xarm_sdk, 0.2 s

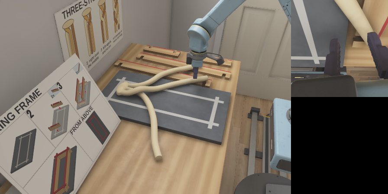R 513 -60 78, -1 0 -100, 24 -97 0, 38. Base. Camera 387 884 687, 27 -74 -62, -94 -35 0
arm.set_servo_cartesian([513.3, -60.1, 77.9, 179.9, 0.5, 14.2])
arm.set_gripper_position(449)
base.move(0.0, 0.0, 0.0)

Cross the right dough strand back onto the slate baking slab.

arm.set_servo_cartesian([503.6, -123.3, 76.9, 179.9, 0.5, 26.2])
